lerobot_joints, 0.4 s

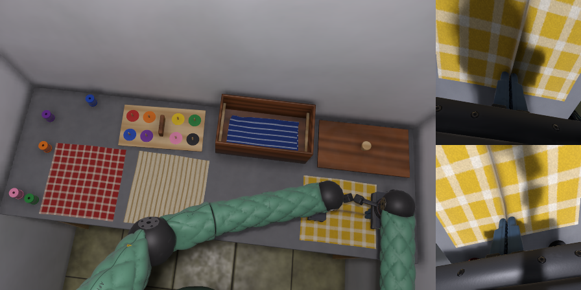R joints -11 29 14 97 31 -91 -90, 515 -613 13, 0 0 -100, 99 -15 0, 2. L joints 43 -16 -88 59 42 -80 -20, 544 -420 13, 0 0 -100, -99 15 0, 2. Torso joints 938. Camera 363 -103 1288, 30 -1 -95, -2 -100 1
{"right_j1.pos": -10.8, "right_j2.pos": 29.3, "right_j3.pos": 13.8, "right_j4.pos": 96.8, "right_j5.pos": 30.7, "right_j6.pos": -91.5, "right_j7.pos": -90.0, "right_grip.pos": 2, "left_j1.pos": 42.6, "left_j2.pos": -15.9, "left_j3.pos": -87.6, "left_j4.pos": 59.4, "left_j5.pos": 42.4, "left_j6.pos": -80.3, "left_j7.pos": -20.1, "left_grip.pos": 2, "t1.pos": 938.3}

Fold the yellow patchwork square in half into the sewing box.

{"right_j1.pos": -11.4, "right_j2.pos": 30.1, "right_j3.pos": 14.8, "right_j4.pos": 99.8, "right_j5.pos": 31.9, "right_j6.pos": -93.8, "right_j7.pos": -89.0, "right_grip.pos": 0, "left_j1.pos": 43.5, "left_j2.pos": -14.7, "left_j3.pos": -86.8, "left_j4.pos": 63.7, "left_j5.pos": 42.3, "left_j6.pos": -82.8, "left_j7.pos": -18.6, "left_grip.pos": 0, "t1.pos": 938.3}
